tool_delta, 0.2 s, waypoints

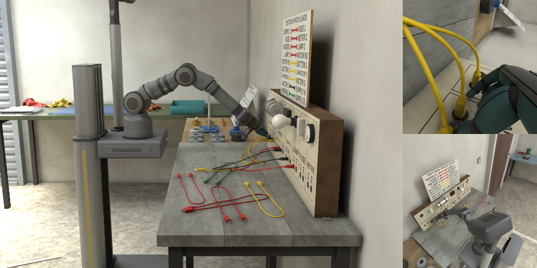R 324 419 1892, 79 61 3, -4 0 100, 24, tips 12 15 104, 13 67 105, 5 36 61. Base. Camera 499, 0 21 98, 100 0 0

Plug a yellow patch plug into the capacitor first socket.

R500498501500500500511t500489500i500500500m500501501 B500500500
